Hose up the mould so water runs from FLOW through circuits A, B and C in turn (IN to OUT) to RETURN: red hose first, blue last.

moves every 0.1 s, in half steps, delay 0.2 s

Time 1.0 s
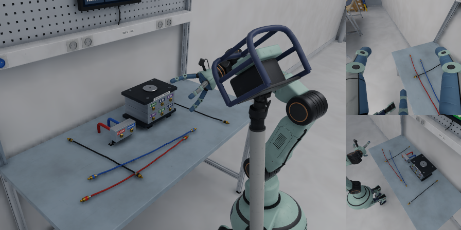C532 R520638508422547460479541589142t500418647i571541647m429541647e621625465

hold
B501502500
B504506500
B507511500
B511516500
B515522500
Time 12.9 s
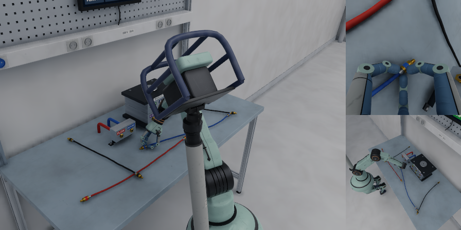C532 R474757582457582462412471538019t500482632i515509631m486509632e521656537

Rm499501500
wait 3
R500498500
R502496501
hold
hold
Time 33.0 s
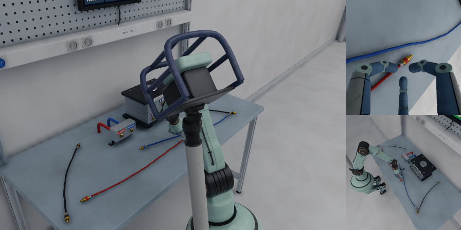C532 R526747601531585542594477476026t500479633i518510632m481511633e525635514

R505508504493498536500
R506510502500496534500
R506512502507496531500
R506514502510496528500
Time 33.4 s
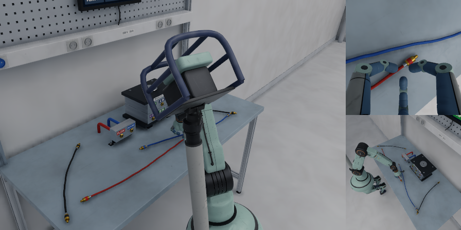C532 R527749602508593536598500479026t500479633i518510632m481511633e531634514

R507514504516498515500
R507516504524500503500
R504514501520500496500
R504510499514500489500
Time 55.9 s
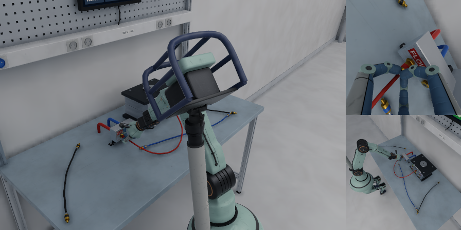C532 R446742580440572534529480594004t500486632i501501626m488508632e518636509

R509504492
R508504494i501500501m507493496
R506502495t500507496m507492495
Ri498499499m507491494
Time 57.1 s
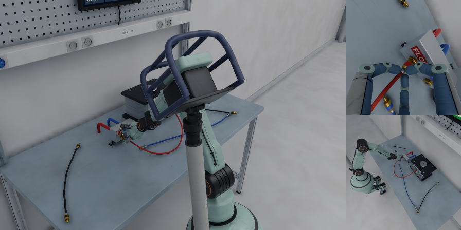C532 R448742579440572534529480594017t500483632i514508631m487510632e519634507

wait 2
R502500499t500501500
R506496495500502500500
R514482488501514496500
R523466478504526493500
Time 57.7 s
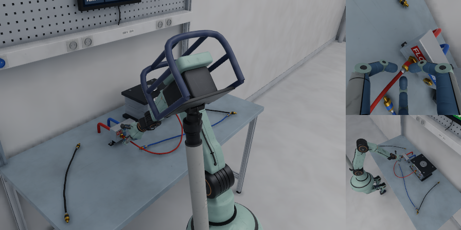C532 R448742579440572534529480594026t500478632i518510633m482511633e519634507

R523454457502528492500
R517452443500526492500
R505460443500522494500
R493472448499516496500
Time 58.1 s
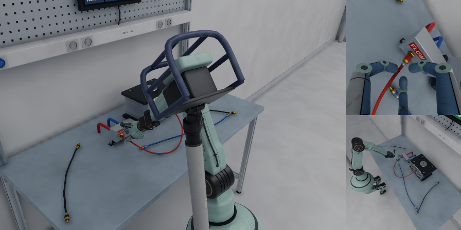C532 R452736574448574544542477588026t500479632i518510633m482511633e524629498

R477474439499516496500
R462470430499518496500
R443466439497522495500
R427464459493524496500
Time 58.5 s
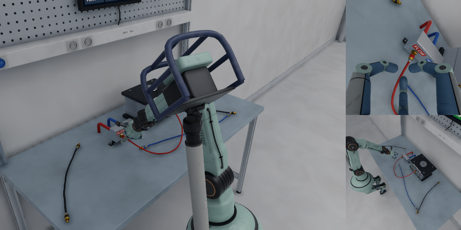C532 R451728562458575551553475581026t500479632i518510633m482511633e529625488

R416470479492526498500
R412472493495530496500
R413474505495534494500
R417476513498532493500
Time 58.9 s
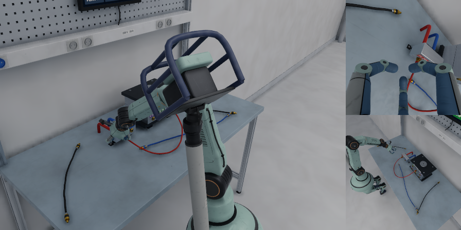C532 R437720552469578554566477571026t500479632i518510633m482511633e524626487

R418476515498532493500
R420476516500532494500
R426480516500530494500
R431482515499528496500
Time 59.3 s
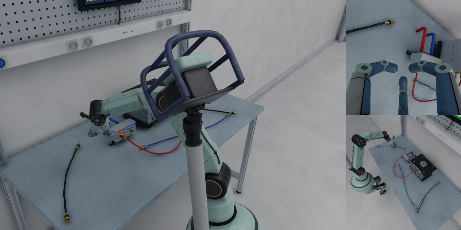C532 R419715554488581557581475553026t500479632i518510633m482511633e505636491

R440482513501520498500
R453486511501512498500
R475490507
hold
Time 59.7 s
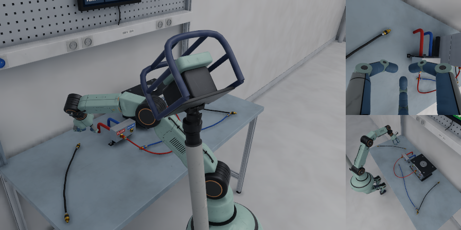C532 R405711556502582557589472537026t500479632i518510633m482511633e486653495

hold
hold
B501500500
B508505500
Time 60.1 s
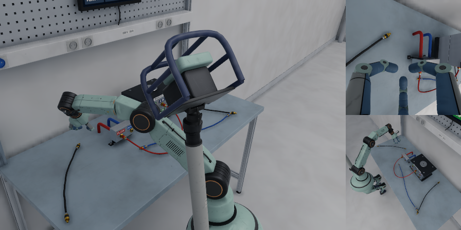C532 R402710557504582557589471535026t500479632i518510633m482511633e482658495

B521513500
B533521500
B539524500
B535521500
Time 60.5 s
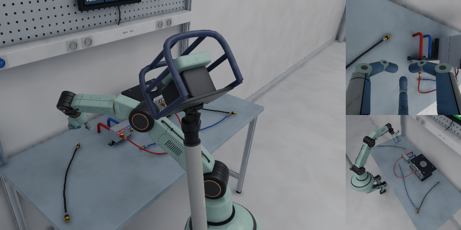C532 R399709557503582557589472535026t500479632i518510633m482511633e478657496

B523514500
hold
hold
hold
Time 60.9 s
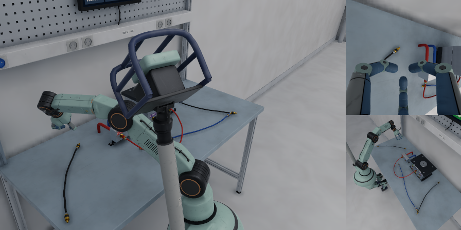C532 R379711558504582557589471535026t500479632i518510633m482511633e461658496

hold
hold
hold
hold
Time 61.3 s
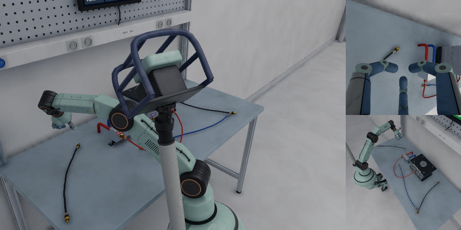C532 R381710558504582557589471535026t500479632i518510633m482511633e461657496

R501530504502500499500
R501564511505498497500
R501582517502498499500
R501584519498500501500
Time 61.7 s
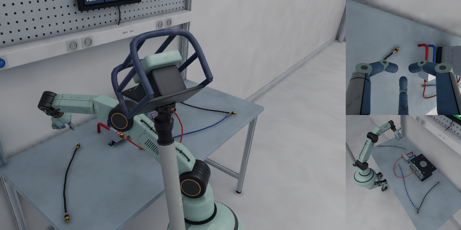C532 R381712558504582558589471535026t500479632i518510633m482511633e461658496

R502586520
R504580522498502501500
R503568524497502503500
R501560523
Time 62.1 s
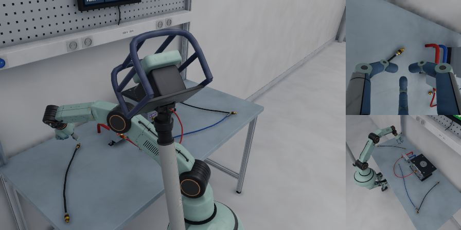C532 R381731562504582558589470535026t500479632i518510633m482511633e459662499

R501548523500500500500
R501538523
R500520513
R501506504502498501500
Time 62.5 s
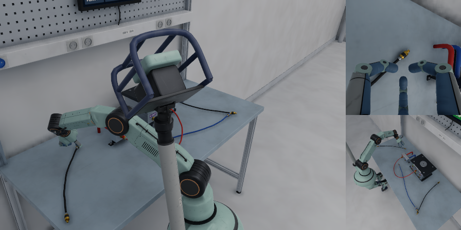C532 R381744567504582557589472534026t500479632i518510633m482511633e457667502

hold
R500498500500500500500
hold
hold
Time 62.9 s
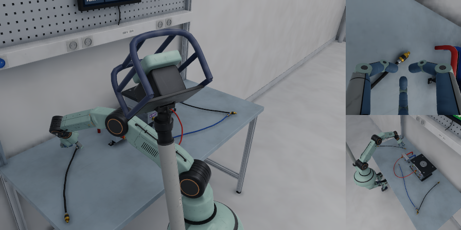C532 R382746569504582558589471535026t500479632i518510633m482511633e456668503

R500520508502498499500
R499538518
R499544523502498499500
R499538523500498500500
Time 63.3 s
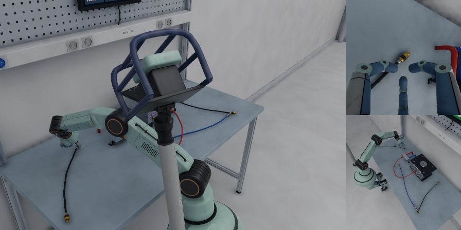C532 R381748570504581558589471535026t500479632i518510633m482511633e456669503

R501530517
R500522515498500501500t500505500i496497500m505497500
R500514508
R499508502i496497500m505497500
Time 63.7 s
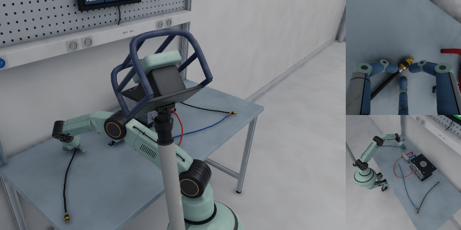C532 R381756574504581558588470536026t500479632i518510633m482511633e454675506

R500508500t500504500i501500500m505497499
Rm505497500
R500508500t500499500m505497500
Rt500500499i498499500m501499499
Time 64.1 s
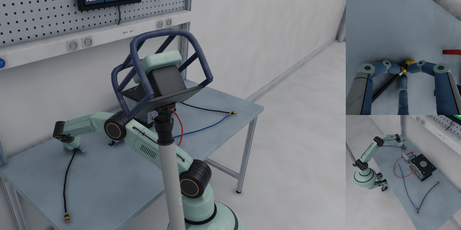C532 R381757575503582558589471536017t500484632i516509633m487507633e454676507

Rt500503498i495497498m504497496
Ri494497498
R500502500
R500496500
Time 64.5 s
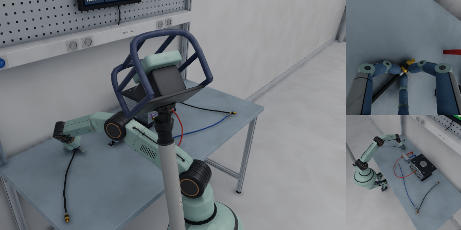C532 R381758575503582558589471536016t500485632i517510632m489507633e454676507

R500484500
R500468500
R500450500t500503498i498499499m505497497
R500444500
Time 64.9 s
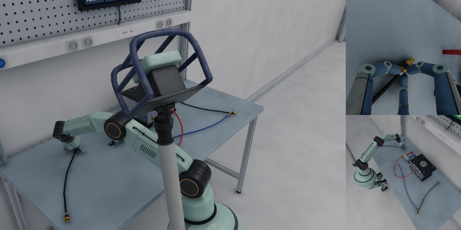C532 R381756575504582558589471536012t500486632i513508630m490507632e454675507

R500462500
R500486500
Rt500504498i498499500m505495496
Ri497498499m506495495
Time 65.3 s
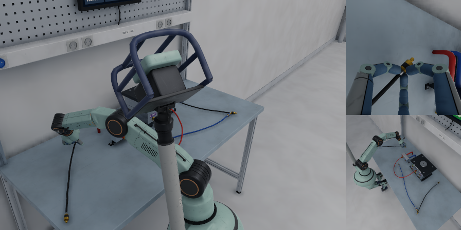C532 R381747575503582557589471536011t500486632i512507630m490507633e456671506

R504496499t500505497
R520478489499502502500
R540458479498504501500i499499500m506494494
R553444470498508501500
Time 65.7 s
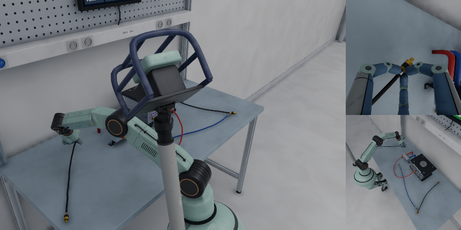C532 R382746575503582557589471536010t500486632i511506629m490507633e456671506

R560440466498510499500
R565442465498510499500
R567446464496512499500t500506497i497498499m507495495
R569452464496512499500
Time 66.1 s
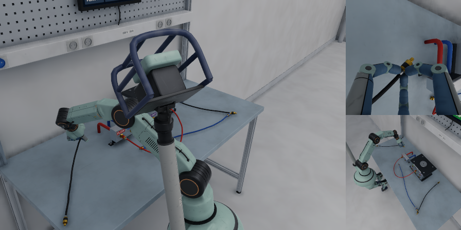C532 R392736570505582557591472532009t500486632i511506629m490507633e465656502

R572456463498512499500
R576462462498512499500t500506496m508494494
R578470463498512499500
R580476463498512499500
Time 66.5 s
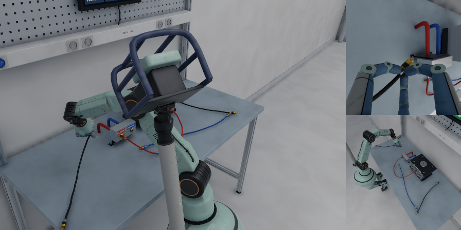C532 R407725562509583555593473525008t500487633i510505629m490507633e477642497

R582480464498512499500
R582484464497512497500
R586486465497512497500
R584492465498512499500
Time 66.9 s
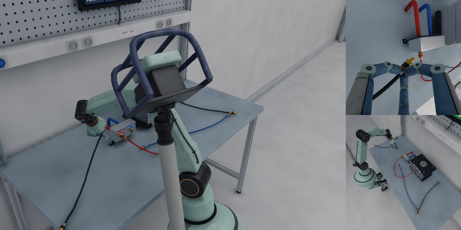C532 R425719554513584553595474517008t500486633i510505628m490507633e490632491

R586494465498512499500
R585496467499512498500
R583496466499512498500
R579498467500510500500
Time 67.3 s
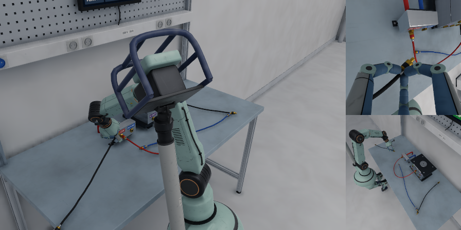C532 R443717546518584551596474510008t500486633i510505628m490507633e504625486

R576500471500508500500
R566500474499506498500
R554500479499506498500
R531500488t500506497i499499501m507494495
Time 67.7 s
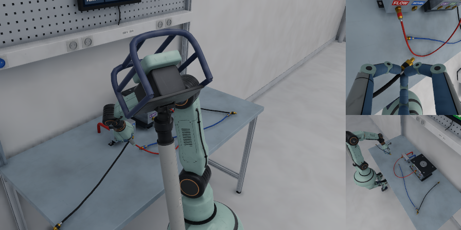C532 R461717539521584550596474503008t500486633i510505628m490507633e518621480

Rt500505497i500500501m506495495
Rt500506496i499500500m507494494
Ri498499500
Rm508494493
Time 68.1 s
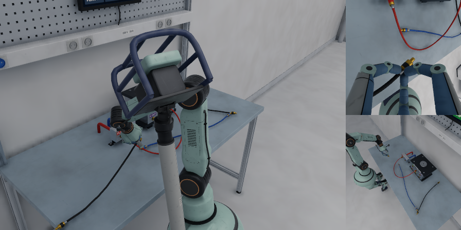C532 R469717536523584549596473501008t500487633i509505629m490507634e524620478

B499498500
B498496500
B497493500
B496489500
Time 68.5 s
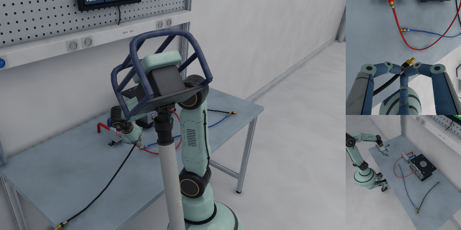C532 R469717536524584549596473501008t500487633i509505629m490507634e524621478

B495486500
B494483500
B493481500
B493478500
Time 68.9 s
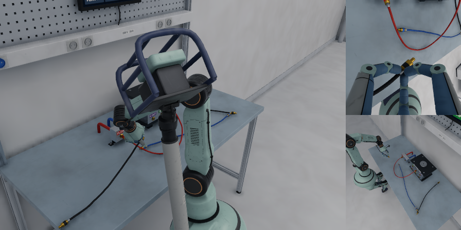C532 R472717539524584549596473501008t500487633i509505629m490507634e528621481

B492476500
B490474499
B489471499
B489468500
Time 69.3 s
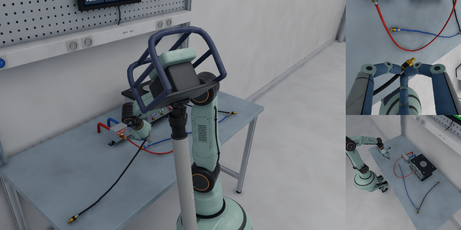C532 R480717545524584549596473501008t500487633i509505629m490507634e535621487

B488466500
B488466500
B487464500
B487463500
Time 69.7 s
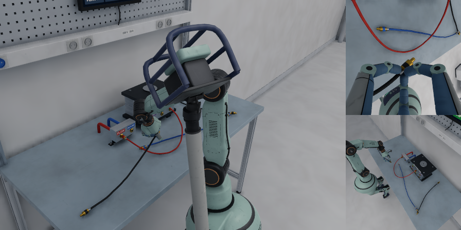C532 R492717554524584549596473500008t500487633i509505629m490507634e547621496

B486462499
B486462499
B486461500
B486461500
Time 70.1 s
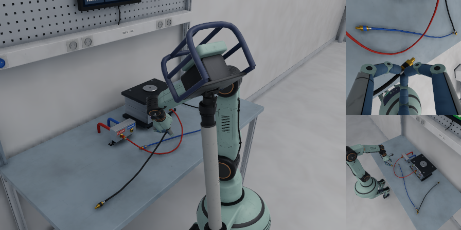C532 R506717564524584549596473500008t500487633i509505629m490507634e561621506

B486460500
B486460500
B486461500
B486463499
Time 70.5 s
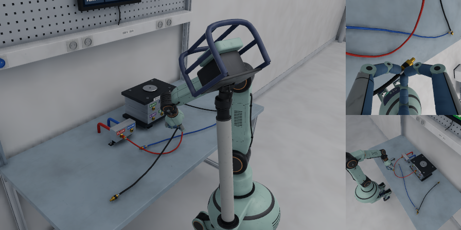C532 R520717574524584549596473500008t500487633i509505629m490507634e575621517

B487463499
B487464500
B488465500
B488466500
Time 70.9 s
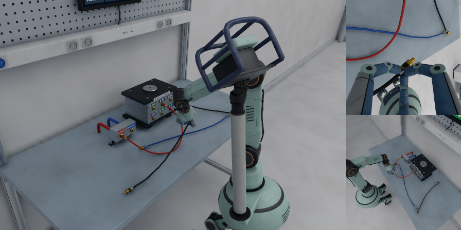C532 R534717585524584549596473500008t500487633i509505629m490507634e589621527

B489469500
B489471500
B490473499
B491475499
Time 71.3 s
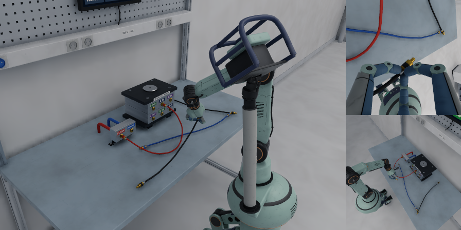C532 R547717595524584549596473500008t500487633i509505629m490507634e602621536

B492478500
B493481500
B494484500
B495486500
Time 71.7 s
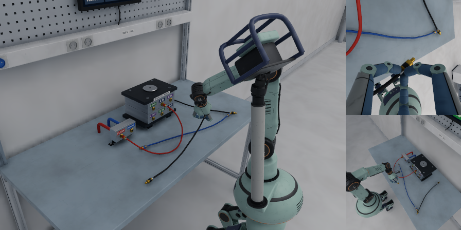C532 R557717602524584549596473500008t500487633i509505629m490507634e611621543

B496489500
Rt500507495i499499501m508493493 B497492500
B499495500
hold
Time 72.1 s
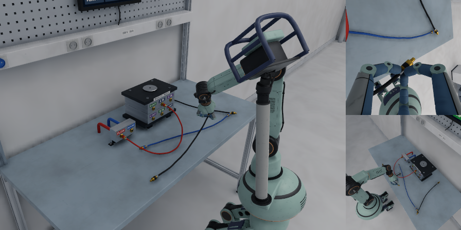C532 R562717605524584549596473500008t500487633i509505629m490507634e617621547

hold
hold
hold
hold
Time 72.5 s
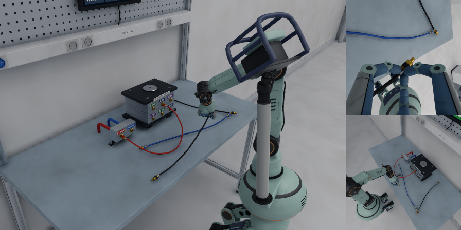C532 R563717606524584549596473500008t500487633i509505629m490507634e617621548

hold
R498502501500498500500
R483510514502490501500
R471520527504480501500
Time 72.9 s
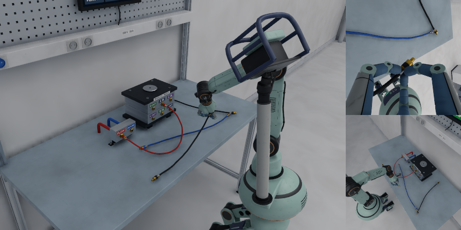C532 R563717606524584549596473500008t500487633i509505629m490507634e617621548

R465524533503472503500
R465526533503466503500
R467524534505464504500
R466524536505464506500
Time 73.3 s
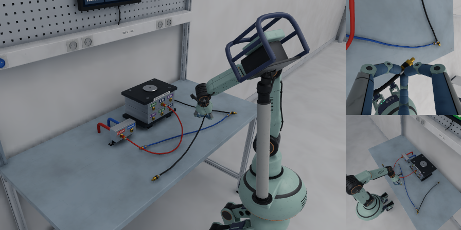C532 R556721612515583554595473515008t500487633i509505629m490507634e614621550

R466524536503464505500
R466526536503464505500
R466526538505464506500
R463526541505464506500
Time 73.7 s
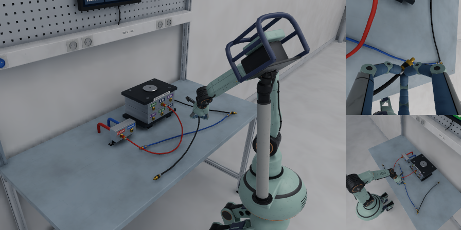C532 R548727620498581558589475538008t500487633i509505629m490507634e610622551

R460528544505464506500
R456530549502464507500
R455528551500464506500
R455526551500464506500
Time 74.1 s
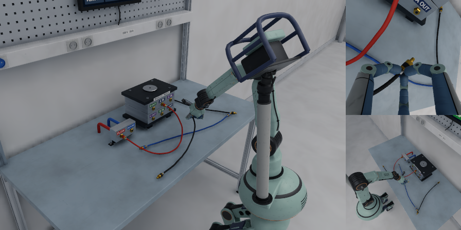C532 R540733629480579557577476560008t500487633i509505629m490507634e605623555

R458524548500468506500
R461520545498470506500
R465514540499474504500
R468510536501476504500
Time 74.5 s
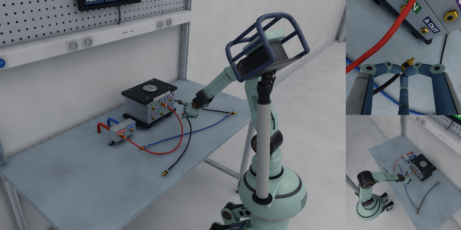C532 R530739640463578550561479577008t500487633i509505629m490507634e597627564

R468508538502474507500t500506495i500499501m507494494
R466508544502470507500t500505496i501500501m506495495
R469506541502470507500t500506496
R478504533502472507500i500500501
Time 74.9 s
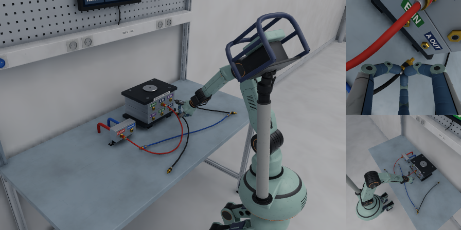C532 R522742648452577542545481587008t500487633i510505629m490507634e592632572

R488500519501482504500
Rt500506495i499499500m507494494
Ri498499499
Rt500507495m508493493
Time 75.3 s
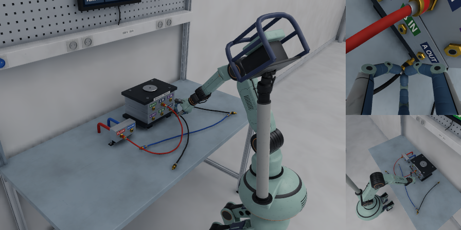C532 R518743653443575534530481593009t500487633i510505630m490508634e590636580

R499500502
R497496510
R492494519
R492494519
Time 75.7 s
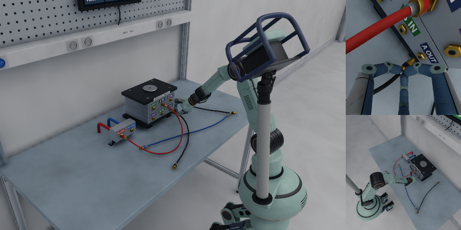C532 R518743653443575534531481593008t500487633i509505629m490508634e590636580

R494496513
R497500510
R498506508
R498508508i501501502
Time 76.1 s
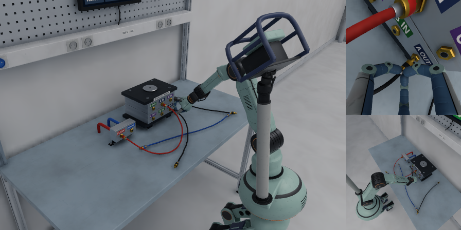C532 R516741657443575534531481593007t500487633i508504628m491508634e589637581

R498508508
R496504507
R494500505
R495498503t500506495i502501502m506492494
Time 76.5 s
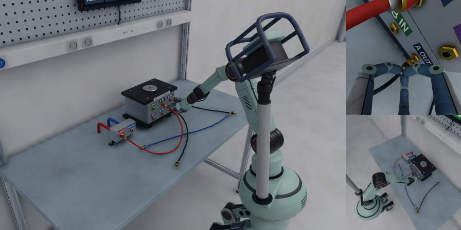C532 R516743659443575534531481593007t500487633i508504628m491508634e588639583

Ri501501502
Rm507492493
Rt500507495
Rt500508494i500500501m509492492
